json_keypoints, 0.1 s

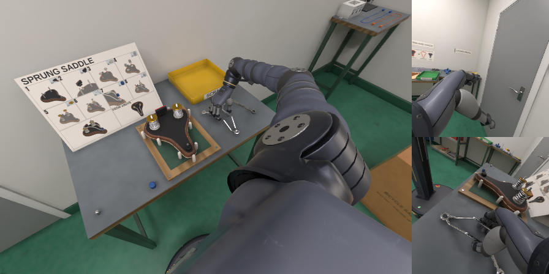R 396 -538 818, -23 6 -97, 24 97 0, 29, tips 15 21 124, 21 69 125, 4 61 124, -12 67 121, -27 88 109. L 503 359 1205, 86 7 -50, -17 -89 -42, 96, tips 15 12 123, 21 -106 124, 4 -106 125, -13 -107 122, -28 -104 102. Base. Head -50 53. Camera 98 -57 1417, 38 -46 -80, -77 -64 0
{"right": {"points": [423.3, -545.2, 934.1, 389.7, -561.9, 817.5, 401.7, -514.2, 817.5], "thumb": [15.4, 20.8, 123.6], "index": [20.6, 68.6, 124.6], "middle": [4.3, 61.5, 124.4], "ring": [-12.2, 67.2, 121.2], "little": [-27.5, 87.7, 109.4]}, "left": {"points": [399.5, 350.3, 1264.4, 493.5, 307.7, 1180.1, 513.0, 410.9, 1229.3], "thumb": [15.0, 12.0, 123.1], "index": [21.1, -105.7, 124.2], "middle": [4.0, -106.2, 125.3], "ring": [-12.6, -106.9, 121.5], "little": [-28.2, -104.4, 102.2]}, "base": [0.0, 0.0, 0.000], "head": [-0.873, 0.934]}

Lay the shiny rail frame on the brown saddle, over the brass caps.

{"right": {"points": [423.4, -545.3, 947.9, 391.8, -554.1, 831.3, 399.9, -522.3, 831.3], "thumb": [16.1, 33.2, 121.1], "index": [20.6, 59.7, 122.9], "middle": [4.3, 55.9, 122.9], "ring": [-12.2, 65.3, 120.8], "little": [-27.4, 87.7, 109.4]}, "left": {"points": [399.3, 350.5, 1264.5, 493.3, 307.8, 1180.2, 512.7, 411.1, 1229.4]}, "head": [-0.871, 0.934]}
